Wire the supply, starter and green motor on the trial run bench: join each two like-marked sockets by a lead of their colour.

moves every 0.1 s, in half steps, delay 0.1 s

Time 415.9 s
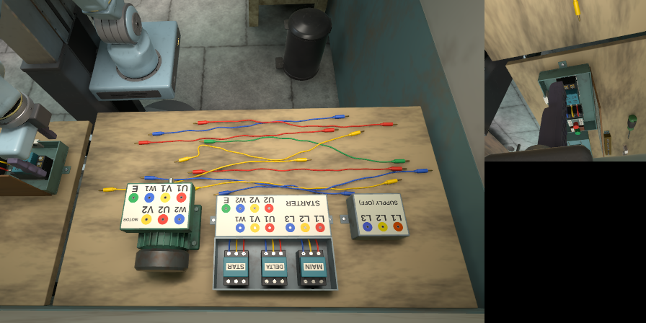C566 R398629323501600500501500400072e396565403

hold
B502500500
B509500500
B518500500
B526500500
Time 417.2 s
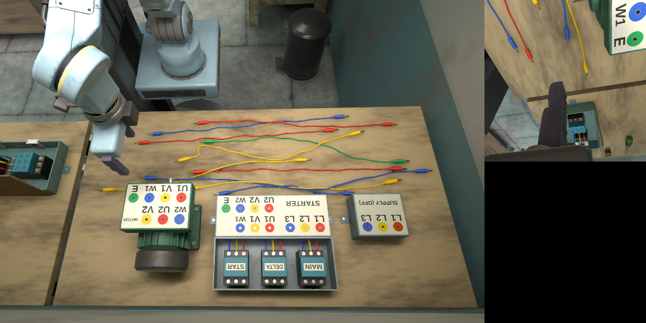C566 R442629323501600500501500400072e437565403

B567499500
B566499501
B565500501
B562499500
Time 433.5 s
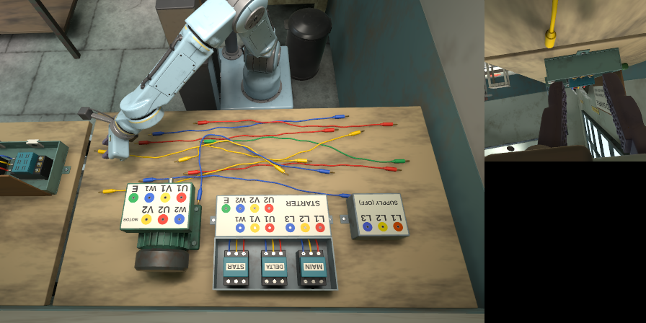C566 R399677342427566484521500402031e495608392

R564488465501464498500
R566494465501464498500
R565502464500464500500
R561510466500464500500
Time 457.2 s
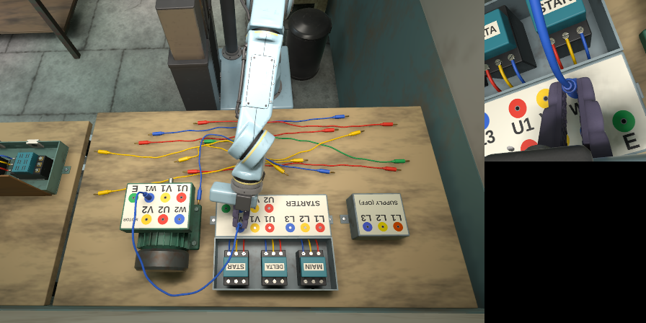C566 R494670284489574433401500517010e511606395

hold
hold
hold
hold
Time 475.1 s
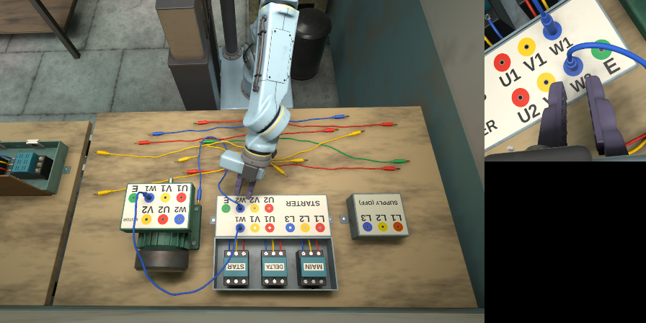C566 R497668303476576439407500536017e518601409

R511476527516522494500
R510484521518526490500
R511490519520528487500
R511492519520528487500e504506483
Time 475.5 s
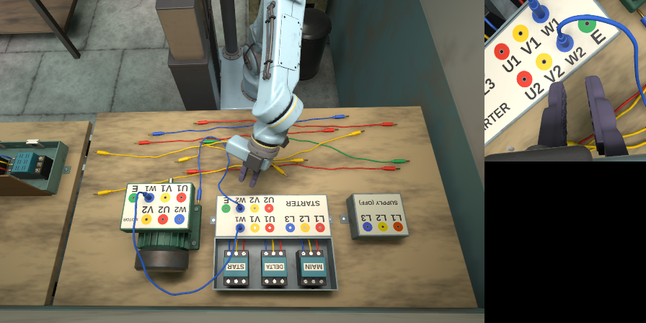C566 R500664309472584453415500552017e519600412

R510494518519528486500e502506482
R512496518517530485500e506506480
R515500517517530485500
R512504518515528484500
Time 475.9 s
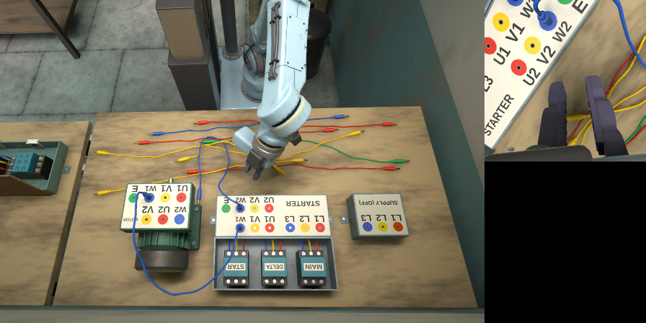C566 R502662313473592472428500570017e520601408

R511506517515528481500
R513506516515528481500
R515508514512528482500
R512512515512528482500
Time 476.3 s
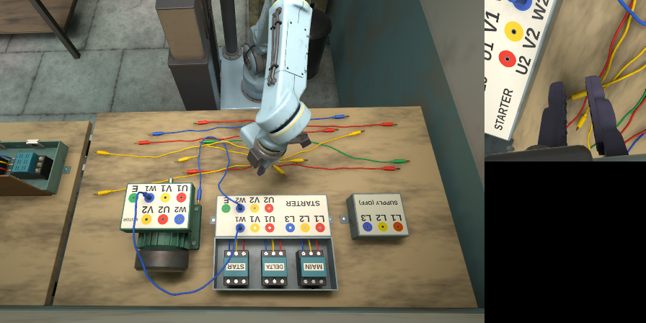C566 R505663316481597488445500584017e522603404

R511514512512528479500
R514514512510528478500
R511514512507528478500
R511516512507528478500
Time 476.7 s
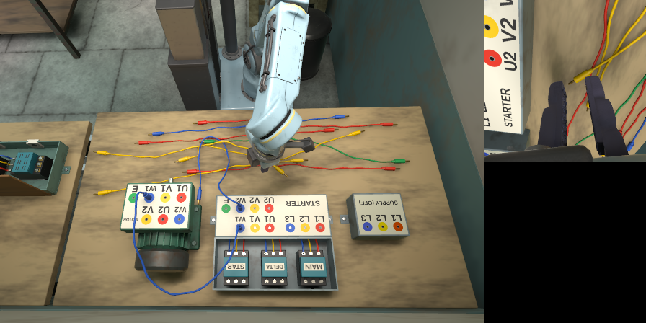C566 R508666319496600498465500594017e521604401

R511516512507528478500
R511516509505528477500
R511516509504530476500
R509516511502530475500
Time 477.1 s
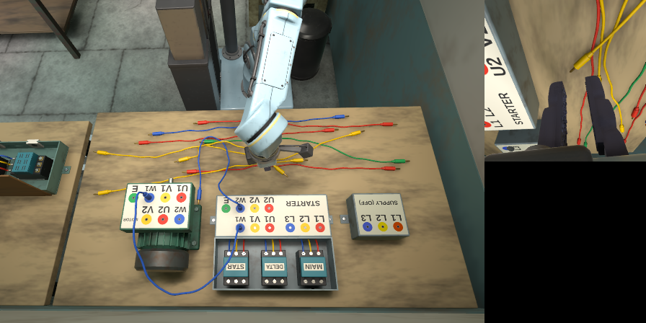C566 R510670322512599502486500599017e520604399

R509516511501528477500
R508518510498528477500
R509518508498528477500
R506514509497528476500
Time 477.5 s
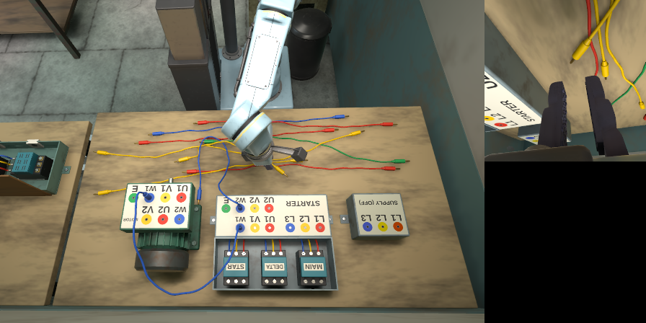C566 R513673324530595497508500600017e518603401

R506514506495528478500
R504514508495528478500
R504514505494528477500
R503512507491528477500
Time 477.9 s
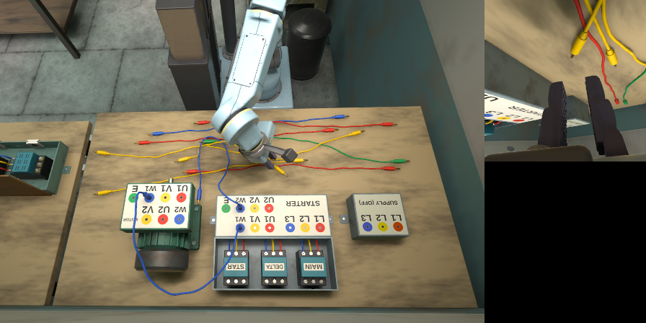C566 R514677325544589486530500595017e516602404

R504512505490528479500
R502512504490528479500
R501510506489528481500
R501510506488528482500
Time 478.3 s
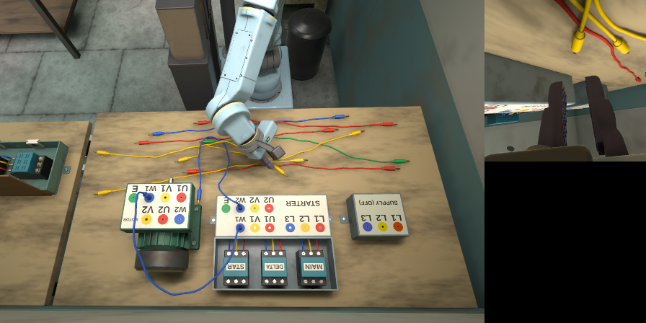C566 R514679326553579469550500587017e514600408

R502510504488526482500
R502512504488522485500
R502512504492516490500
R502508504494510494500
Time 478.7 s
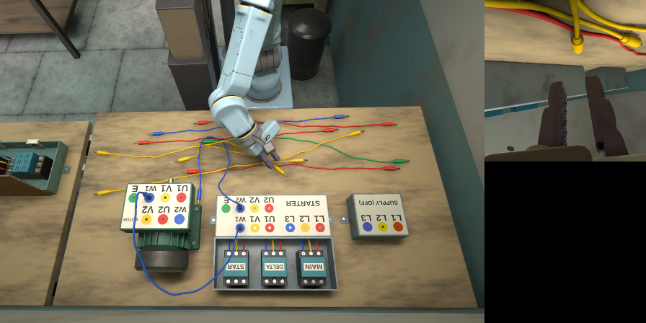C566 R515682327555569453565500576017e512599412

R502504501497506498500
R501502503498502499500
hold
hold
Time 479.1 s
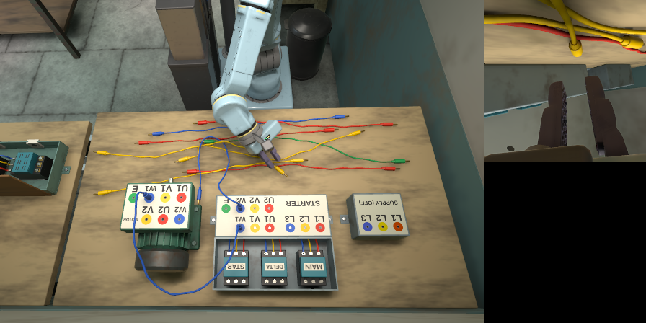C566 R515683328554567449568501574017e512599413

hold
R505508496500500500503
R513518494500498500500
R520526492
R520530492500498500500
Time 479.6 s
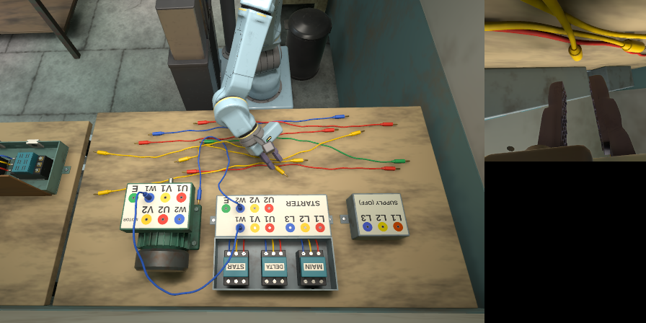C566 R516685327555567450567500574020e513599412

R515528495
R506522499500498500500
R503516499
R501512498
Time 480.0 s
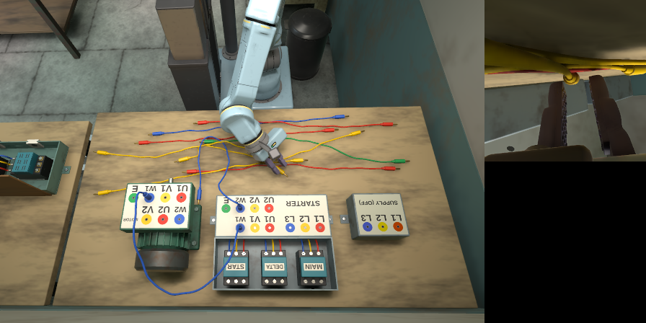C566 R519690326555567451566500575020e515601407

hold
hold
R500508500502500501480
hold
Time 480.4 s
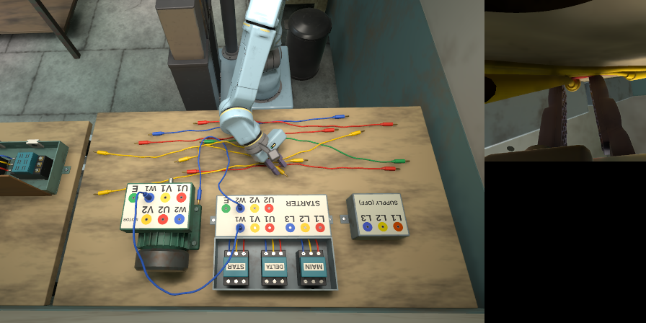C566 R519691326556566451566500575020e515601406

hold
hold
hold
R498506496
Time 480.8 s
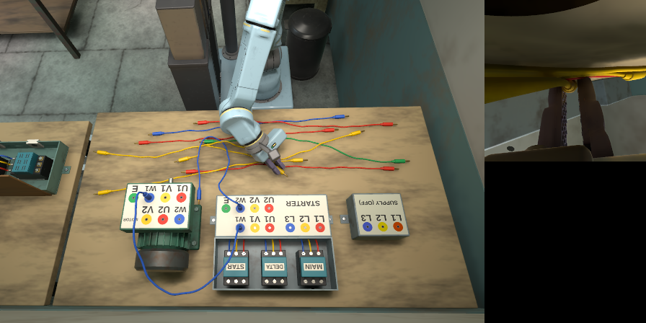C566 R520691326557567451566499575010e515601405

hold
hold
hold
R502502501499498504500
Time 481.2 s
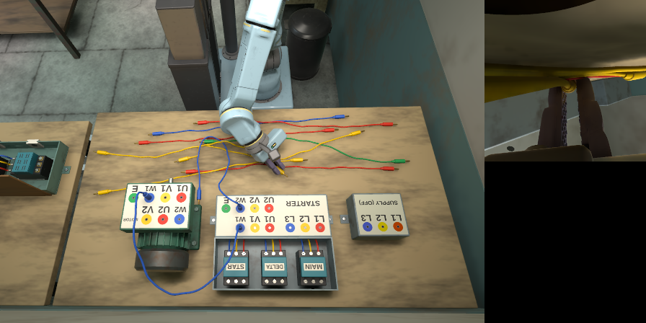C566 R520691326557567452566499575010e515601406

R507496504501496506500
R521486516506490509500
R534476525510482514500
R548468529511476517500
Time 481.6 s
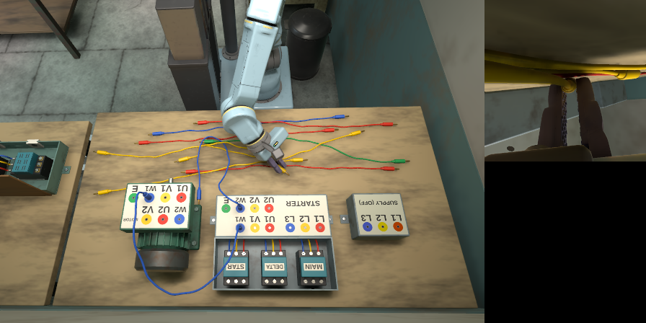C566 R522690328556570455563500578010e515601408

R560466532512474518500
R570466532513474520500
R575470528512472522500
R582476525510472521500
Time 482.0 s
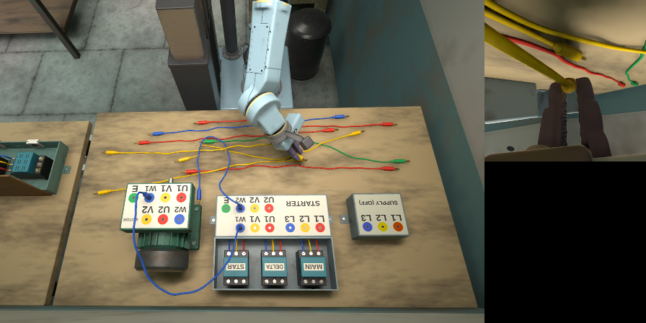C566 R535683335552581472547500588010e516598418

R584480522509472523500
R588482519508472524500
R587484517506472523500
R586480516505472522500
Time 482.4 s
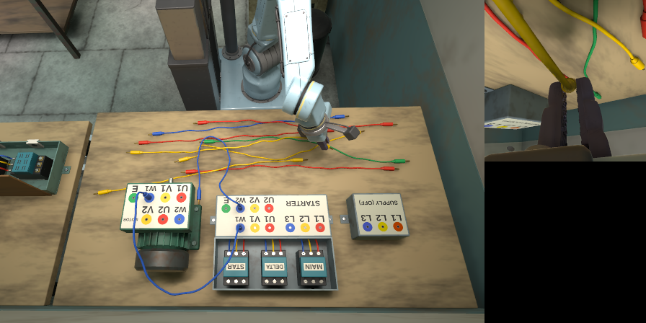C566 R553678340541590488527500596010e521598419

R584476514505472522500
R581468515503472524500
R579460511501472524500e537512484
R570450510499472523500
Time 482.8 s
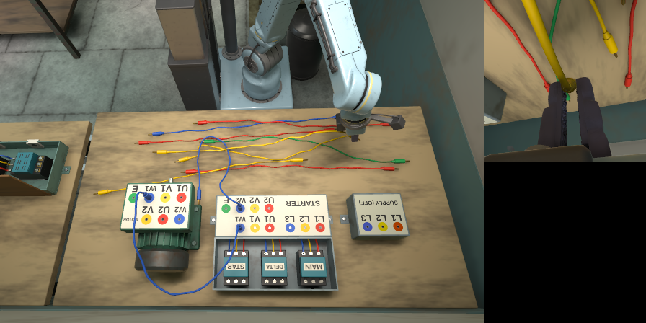C566 R571672344526597499505500600010e529600417

R559442508499472523500
R552432508498472525500
R543426504496472524500
R534420503495470523500
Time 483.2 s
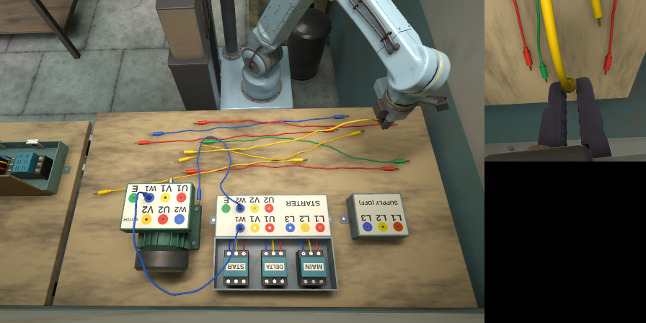C566 R585660346507600501484500599010e537603414

R526418500495472523500
R518414498492472523500
R513414494492472523500
R506420494490474522500
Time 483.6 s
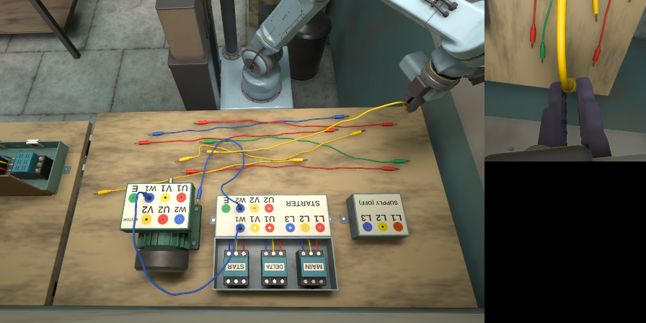C566 R591641346490599496462500593010e546607410

R501426491490474519500
R496436488491476518500
R493450478492480516500
R492460476493484514500
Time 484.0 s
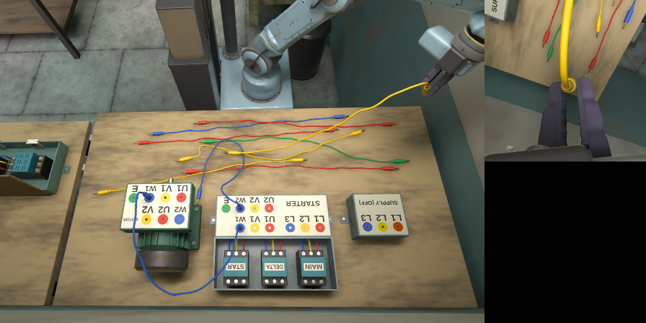C566 R592625344478597485446500584010e554612405

R488466468491482513500
R485478450487476516500
R481490437486474517500
R485504442488480514500
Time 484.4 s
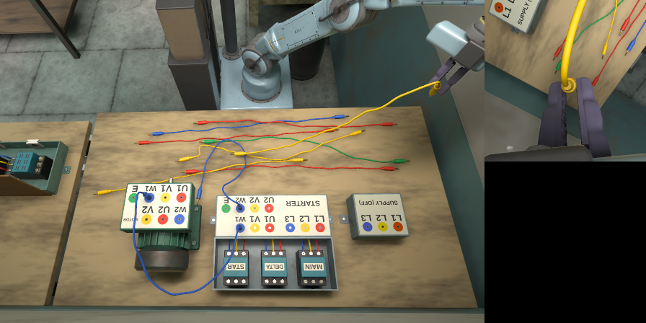C566 R590617337471592474433500575010e560619397

R490512453489484509500
R494516455489484509500
R492522450487482508500e471478507
R490532443486478510500
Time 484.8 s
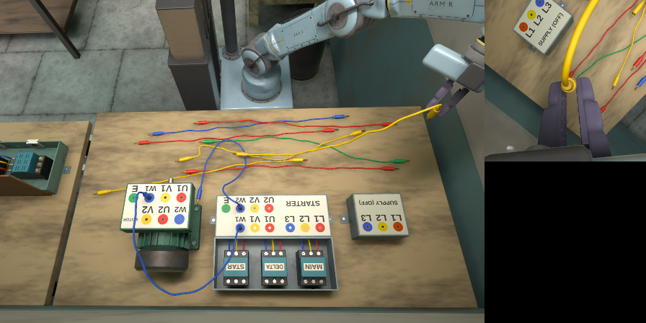C566 R587619325467587462424499564010e558619396

R489538437485476509500
R490550431486472507500
R488558427488468507500
R487564425493466503500
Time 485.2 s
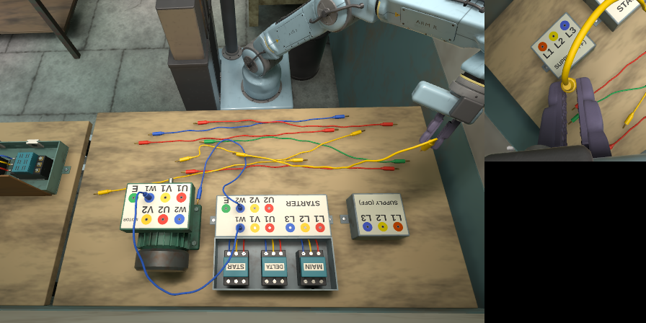C566 R585628311470580448413499550010e551614397

R489570426497468501500
R486576431498466499500
R488582442498464499500
R489586452500464500500
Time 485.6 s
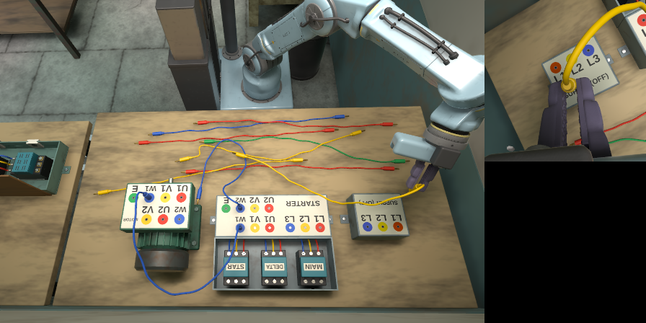C566 R582643295483578439404499526010e544614392

R493582464500466500500e464504474
R495574475501470498500e467502478
R497562486501474498500e474500485
R499548494500480500500
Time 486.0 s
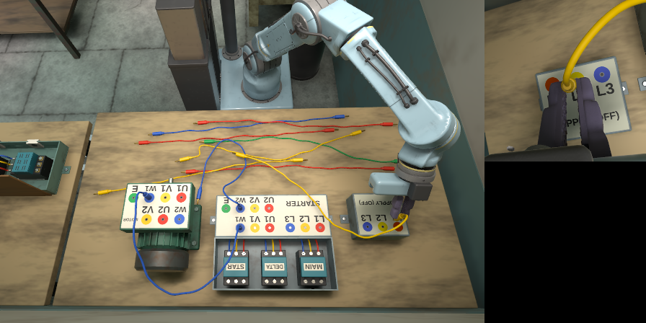C566 R581660286499577437400500501010e537614387

R497536498500488500500
R498526499
R498518499
R500510500
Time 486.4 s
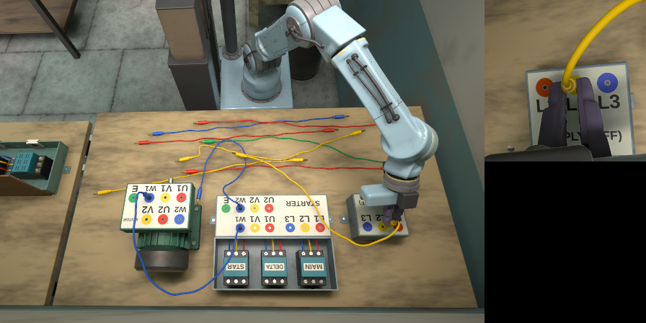C566 R580669285506577437400500491010e534614385

R500506500
hold
hold
R501500503
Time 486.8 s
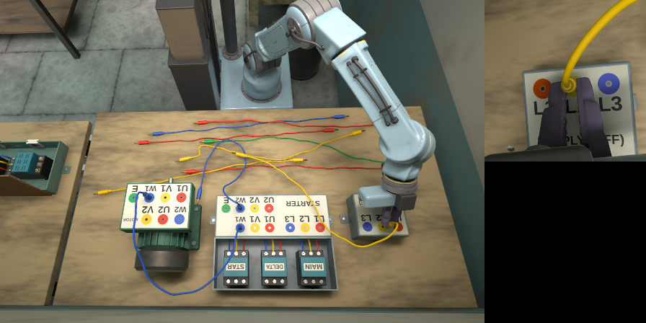C566 R580671285505578437400500491010e535615385

R499502504
R498504503
R498508503
R499510502
